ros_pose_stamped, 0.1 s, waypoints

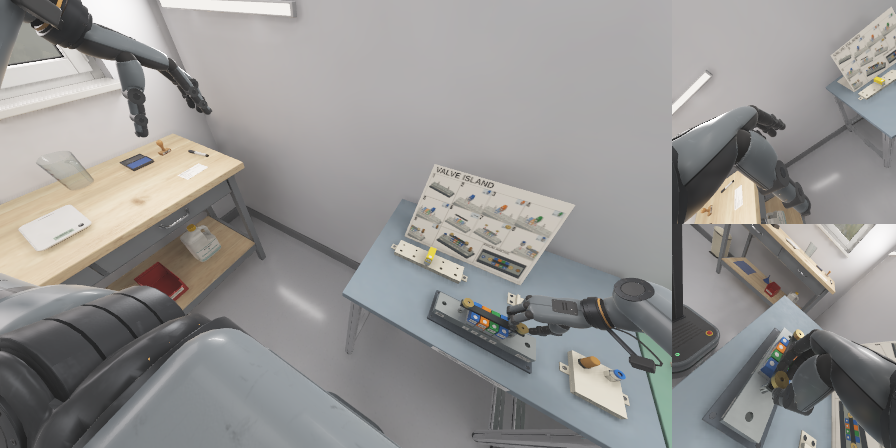R 538 -280 109, 0 0 -100, -2 100 0, 23, tips 15 27 123, 26 69 124, 6 64 123, -13 40 62. L 329 508 553, 0 0 -100, -100 0 0, 96, tips 17 13 122, 29 -106 123, 6 -107 125, -18 -107 121. Base. Camera 118 40 720, 58 35 -73, 51 -86 0
right_pose: {position: {x: 0.5383, y: -0.2804, z: 0.1092}, orientation: {x: -0.010, y: 1.000, z: -0.001, w: 0.002}}
right_gripper: {position: 0.0229}
right_thumb: {thumb_x: 0.0152, thumb_y: 0.0272, thumb_z: 0.1225}
right_index: {index_x: 0.0255, index_y: 0.0687, index_z: 0.1241}
right_middle: {middle_x: 0.0056, middle_y: 0.0644, middle_z: 0.1231}
right_ring: {ring_x: -0.0132, ring_y: 0.0403, ring_z: 0.0617}
left_pose: {position: {x: 0.3293, y: 0.5084, z: 0.5529}, orientation: {x: -0.707, y: 0.707, z: 0.000, w: 0.000}}
left_gripper: {position: 0.0960}
left_thumb: {thumb_x: 0.0169, thumb_y: 0.0127, thumb_z: 0.1219}
left_index: {index_x: 0.0291, index_y: -0.1060, index_z: 0.1235}
left_middle: {middle_x: 0.0056, middle_y: -0.1069, middle_z: 0.1246}
left_ring: {ring_x: -0.0180, ring_y: -0.1070, ring_z: 0.1210}
base: {forward: 0.0000, left: 0.0000, turn_left: 0.000}

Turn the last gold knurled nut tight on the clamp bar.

right_pose: {position: {x: 0.5379, y: -0.2786, z: 0.1084}, orientation: {x: -0.267, y: 0.964, z: -0.003, w: 0.003}}
right_gripper: {position: 0.0279}
right_thumb: {thumb_x: 0.0152, thumb_y: 0.0244, thumb_z: 0.1225}
right_index: {index_x: 0.0254, index_y: 0.0704, index_z: 0.1242}
right_middle: {middle_x: 0.0056, middle_y: 0.0671, middle_z: 0.1232}
right_ring: {ring_x: -0.0132, ring_y: 0.0408, ring_z: 0.0611}
left_pose: {position: {x: 0.3295, y: 0.5090, z: 0.5527}, orientation: {x: -0.707, y: 0.707, z: 0.000, w: 0.000}}
base: {forward: 0.0001, left: -0.0001, turn_left: 0.000}
